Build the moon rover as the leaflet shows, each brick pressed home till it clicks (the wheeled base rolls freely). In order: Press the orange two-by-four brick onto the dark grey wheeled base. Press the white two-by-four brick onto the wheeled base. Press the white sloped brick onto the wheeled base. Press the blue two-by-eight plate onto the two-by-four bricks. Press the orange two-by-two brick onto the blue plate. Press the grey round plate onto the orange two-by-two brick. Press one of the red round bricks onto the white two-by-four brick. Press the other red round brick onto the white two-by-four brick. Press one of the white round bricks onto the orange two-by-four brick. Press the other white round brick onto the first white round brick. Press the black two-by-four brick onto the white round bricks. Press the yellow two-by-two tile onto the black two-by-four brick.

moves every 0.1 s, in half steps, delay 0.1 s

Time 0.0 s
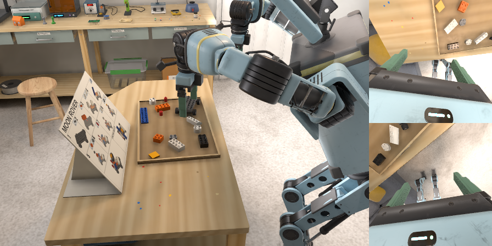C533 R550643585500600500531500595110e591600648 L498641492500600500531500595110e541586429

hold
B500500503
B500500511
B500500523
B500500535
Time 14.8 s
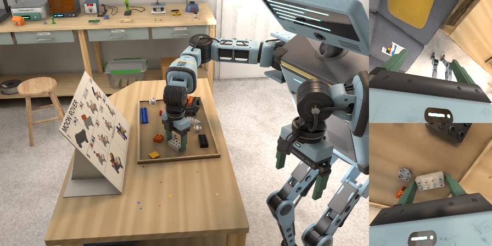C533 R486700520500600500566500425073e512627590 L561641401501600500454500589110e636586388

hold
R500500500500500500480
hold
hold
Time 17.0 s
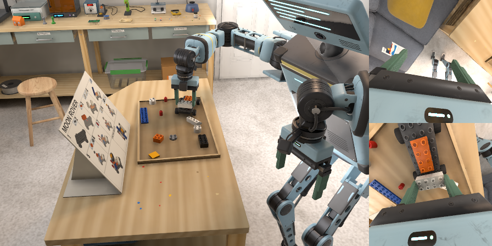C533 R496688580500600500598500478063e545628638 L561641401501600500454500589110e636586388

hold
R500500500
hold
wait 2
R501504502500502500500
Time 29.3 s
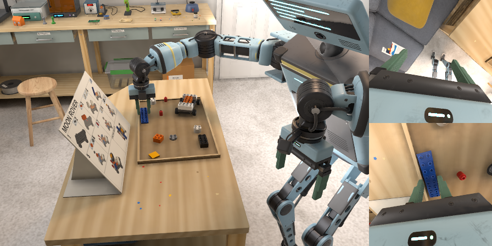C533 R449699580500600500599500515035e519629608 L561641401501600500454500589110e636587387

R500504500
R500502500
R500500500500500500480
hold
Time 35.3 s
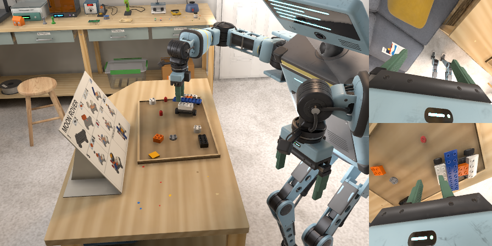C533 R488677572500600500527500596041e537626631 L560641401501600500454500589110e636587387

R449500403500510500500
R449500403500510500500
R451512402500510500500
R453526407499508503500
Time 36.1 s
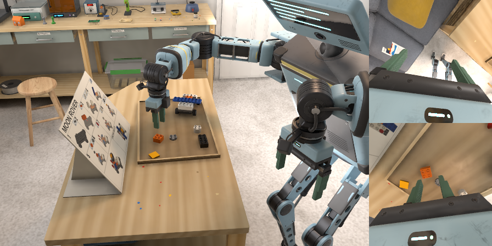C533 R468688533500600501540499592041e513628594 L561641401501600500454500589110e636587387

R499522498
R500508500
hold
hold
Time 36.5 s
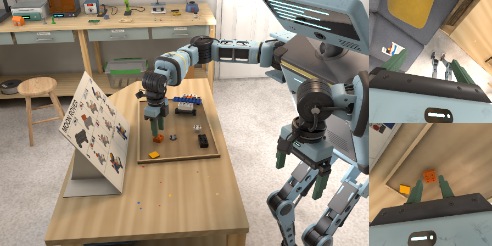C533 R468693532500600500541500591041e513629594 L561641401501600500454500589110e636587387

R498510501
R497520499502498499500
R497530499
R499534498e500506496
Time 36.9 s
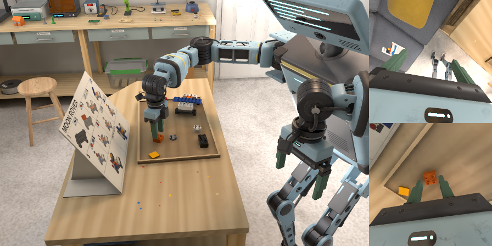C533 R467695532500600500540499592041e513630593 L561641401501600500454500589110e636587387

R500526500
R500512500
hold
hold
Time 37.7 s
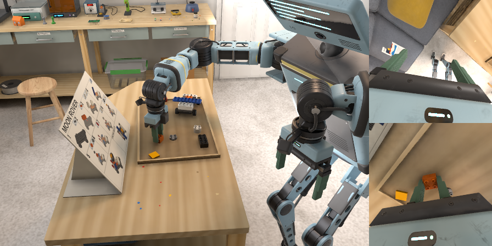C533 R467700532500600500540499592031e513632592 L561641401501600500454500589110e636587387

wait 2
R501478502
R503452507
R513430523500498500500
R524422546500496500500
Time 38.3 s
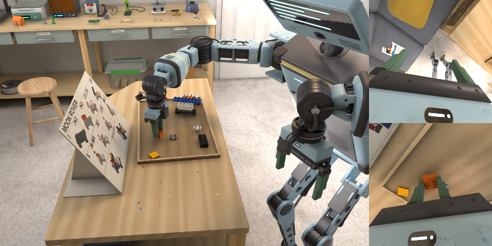C533 R468693533500600500539499592031e513630593 L560641401501600500454500589110e636587387

R536436571500492500500
R547458588500490500500
R550480600500490500500
R551494602499490498500
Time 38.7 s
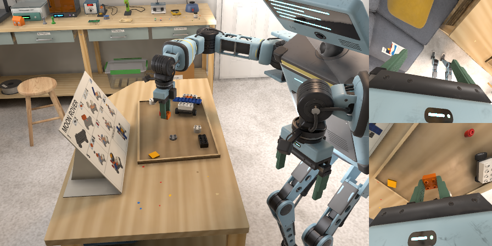C533 R476681549499600500534500594031e520625609 L561641401501600500454500589110e636587387

R554500603501492497500
R554502603501492497500
R553502601500490500500
R551502597500490500500
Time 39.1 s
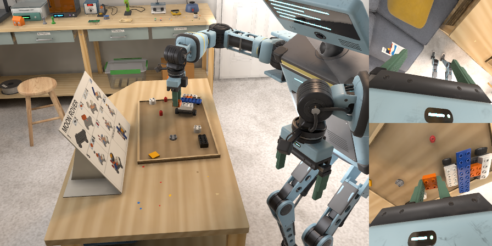C533 R488681572500600500528500596031e534627629 L561641401501600500454500589110e636587387

R542502582502492499500
R532504562502494499500
R519508540
R511512523499498498500
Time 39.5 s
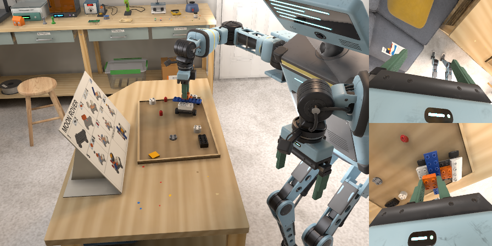C533 R496681588499600500522500597031e550628641 L561641401501600500454500589110e636587387

R505510511
hold
hold
hold
hold
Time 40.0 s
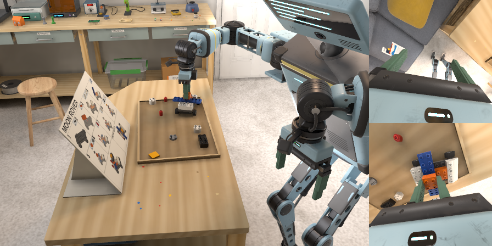C533 R497683590500600500522500598031e553628643 L561641401501600500454500589110e636587387

R500502500
R501506497501500502500
R502508499
R500508500
R500514500
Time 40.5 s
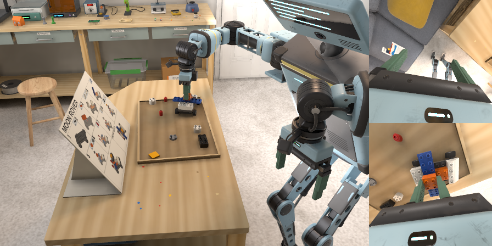C533 R497684590499600500522500598031e553628643 L561641401501600500454500589110e636587387

R500518500
R500522500
R499524503
R499522503
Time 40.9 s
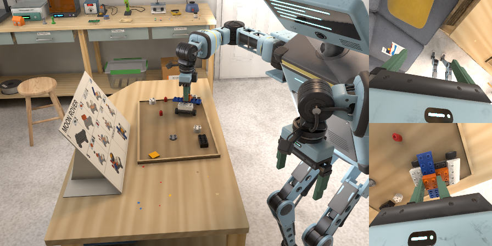C533 R497685589499600500522500598031e553628643 L561641401501600500454500589110e636586387

hold
R502512504
R502502504
R501500502
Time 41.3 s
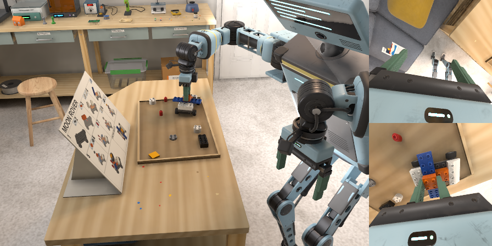C533 R497685590499600500522500598031e553628643 L561642401501600500454500589110e636587387

hold
hold
hold
R500500500501500497500
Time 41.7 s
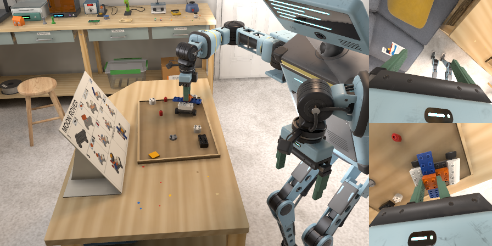C533 R497685590499600500522500598031e553628643 L561641401501600500454500589110e636587387

hold
hold
hold
R500502500500500500510
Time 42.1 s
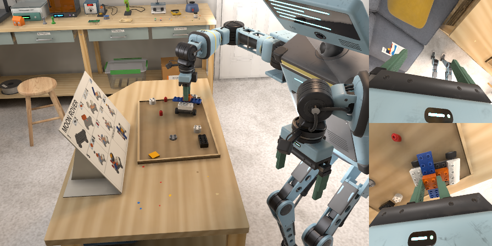C533 R497685590500600500522500598031e553628643 L561641401501600500454500589110e636587387

R500502500500500500507
hold
hold
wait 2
R500476500
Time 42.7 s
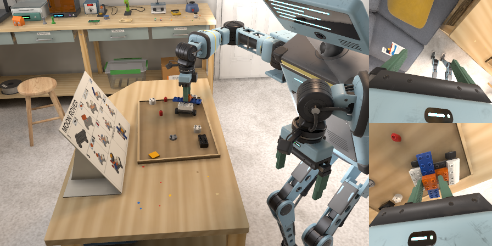C533 R497686590500600500522500598038e553628643 L561641401501600500454500589110e636587387

R499454494
R491454458500504500500
R479468419500508500503
R470482397502512499500e418486440 Le498500501
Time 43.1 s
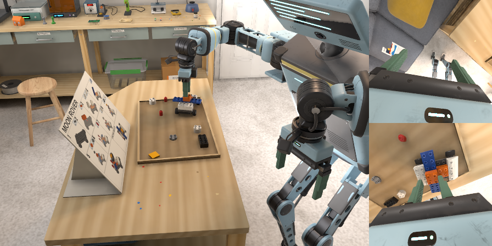C533 R497678586499600500523500597038e550628641 L561641402501600500454500589110e636587387

R467492389500514500500
R466496388500514500500
R470504386499514498500
R471514388498512501500
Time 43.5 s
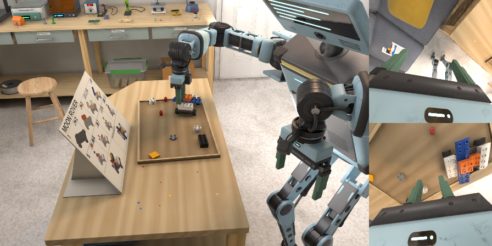C533 R490676563500600501532499595041e532625626 L561641401501600500454500589110e636586387

R471528394498512501500
R476550412500510500500
R482568435500508500500e470516441
R490564465e484516468
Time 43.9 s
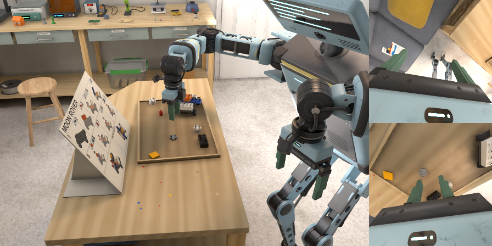C533 R484682540501600501541499591041e519625608 L561641401501600500454500589110e636586387

R494548487
R498528501
hold
hold
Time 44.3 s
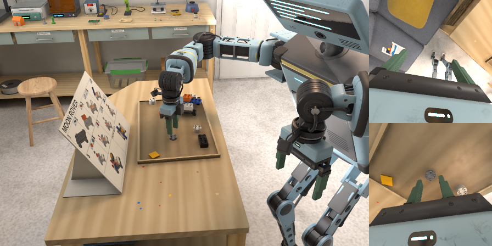C533 R482693535501600500542499591041e517628603 L560641401501600500454500589110e636586387

R500500500
R500502500
R500510500
R500518500498500501500
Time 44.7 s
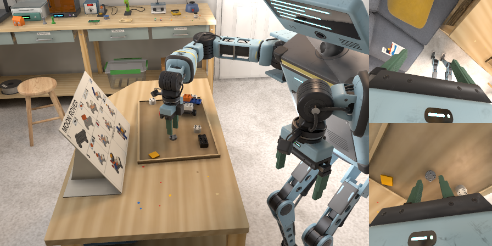C533 R482693535500600500542500591041e517629603 L561641401501600500454500589110e636586387

R500534500
R500544500
R500532500
R500514500
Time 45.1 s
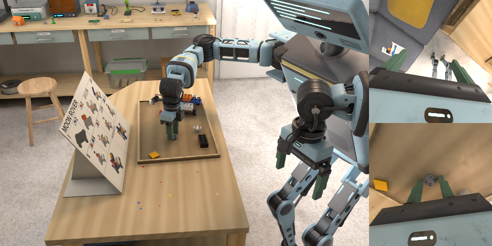C533 R482700535500600500542500591041e517631603 L561641401501600500454500589110e636586387

R500504500
hold
R500500500500500500480
hold
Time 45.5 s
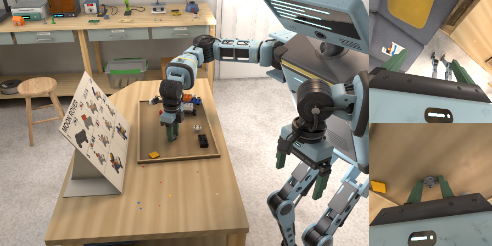C533 R482701535500600500542500591034e517632603 L561641401501600500454500589110e636586387

hold
hold
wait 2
R500474500
R501446506500502500500
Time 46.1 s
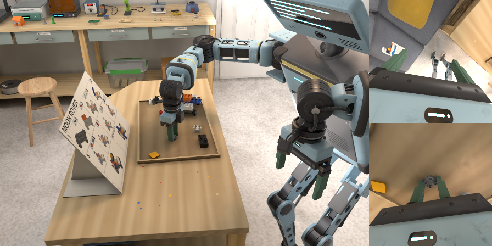C533 R482701535500600500542500591031e517632603 L561641401501600500454500589110e636586387

R506420526500506500500
R515410550500508500500
R524422577502512499500
R530446599502516499500
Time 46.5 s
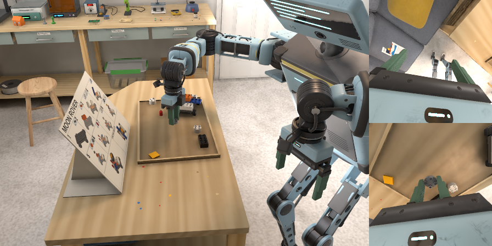C533 R484683543499600499546501589031e520627609 L561641401501600500454500589110e636586387

R531468611502518499500
R532484618501518497500
R533496620499518498500
R534502617500518500500
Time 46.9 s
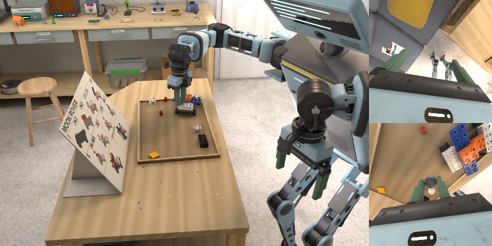C533 R492677570500600499559501581031e538626632 L561641401501600500454500589110e636586387

R530504601502516499500
R522504578502514499500
R513508551502510499500
R508512530
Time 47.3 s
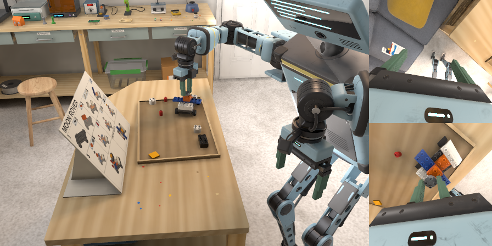C533 R497678587499600500567500574031e550627641 L561641401501600500454500589110e636586387

R503508512
hold
hold
hold
R500500500
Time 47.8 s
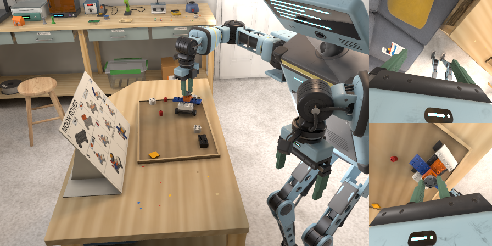C533 R498679590500600501567500574031e553628643 L561641401501600500454500589110e636586387

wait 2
R498504501
R497508499497502499500
R497510499
R500510500500500500500
R500512500
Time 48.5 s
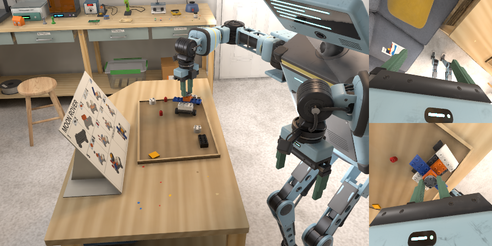C533 R497681590500600500568500573031e553628643 L561641401501600500454500589110e636586387

R500518500
R500524500
R501528502
hold
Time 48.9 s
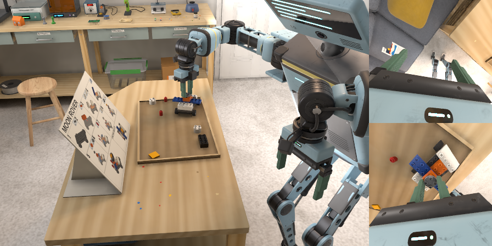C533 R497682589499600500568501573031e553628643 L561641401500600500454500589110e636586387

hold
R501510502
R501502502
R501500502
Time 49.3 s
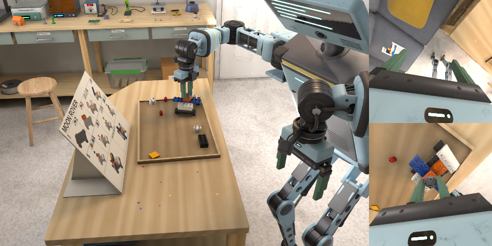C533 R497682589500600500568500574031e553628643 L561642401501600500454500589110e636586387

hold
hold
hold
hold
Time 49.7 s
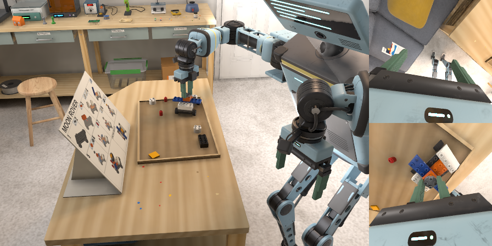C533 R497682590500600500568500574031e553628643 L561641401501600500454500589110e636586387

hold
R500498500500500500510
R500498500500500500507
hold
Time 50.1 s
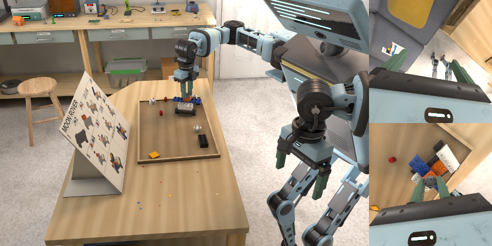C533 R497682590500600500568500574041e553628643 L561641401501600500454500589110e636586387

hold
hold
hold
hold
hold
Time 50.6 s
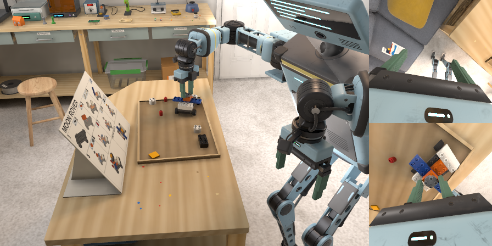C533 R497682590500600500568500574038e553628643 L561641401501600500454500589110e636586387

hold
R500488500
R500476500
R500476500
R500482500
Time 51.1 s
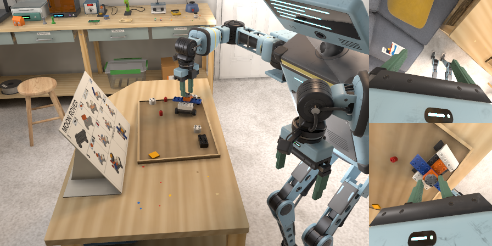C533 R497679590500600500568500573038e553627643 L561641401501600500454500589110e636586387

R500490500
hold
hold
R500500500500500500470
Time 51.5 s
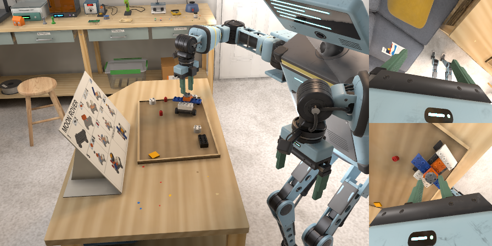C533 R497677590500600500568500573038e553627643 L561641401501600500454500589110e636586387

hold
hold
hold
hold
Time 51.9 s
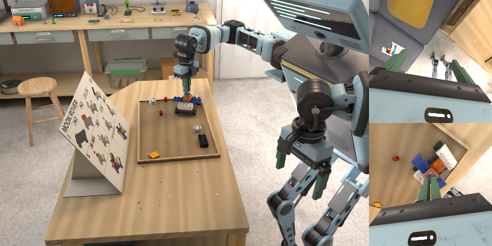C533 R497677590500600500568500573006e553627643 L561641401501600500454500589110e636586387

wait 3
R500508500
R500514500
R500520500
R500522500
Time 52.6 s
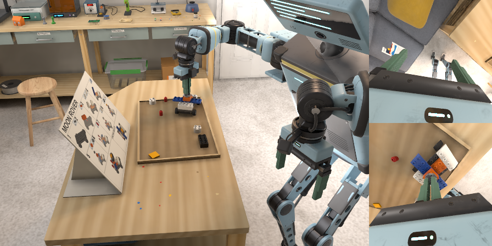C533 R497679590500600500568500573006e553627643 L561641401501600500454500589110e636586387

R502522499
R500528500
R501528502
R502526504
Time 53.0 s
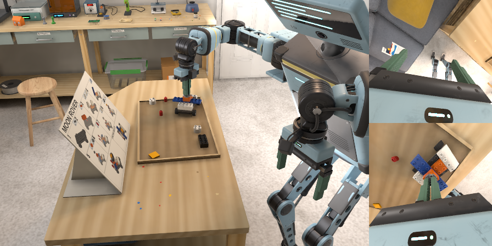C533 R497680589499600500568501574006e553627643 L561641401500600500454500589110e636586387

R502514504
R502500504
R503488501
R502478499
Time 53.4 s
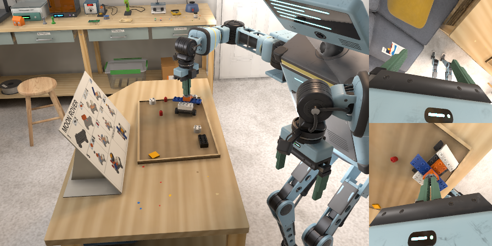C533 R497679590500600500568500574006e552627643 L560642401501600500454500589110e636586387

R502482499
R500492500
hold
hold
R485496514500502500519
